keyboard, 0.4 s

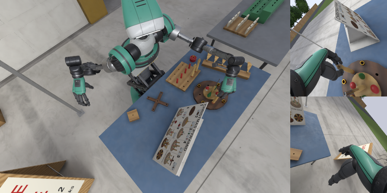R -432 670 381, 0 100 0, -5 0 -100, 96, tips 15 -12 123, 21 106 124, 4 106 125, -13 107 122, -28 104 102. L 382 812 414, -1 100 0, 25 1 97, 14, tips 15 -30 124, 24 -59 125, 6 -59 125, -10 -43 56, -22 -42 51. Base. Camera 1744, -12 88 46, 99 13 0

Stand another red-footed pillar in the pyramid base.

L> f7 x14
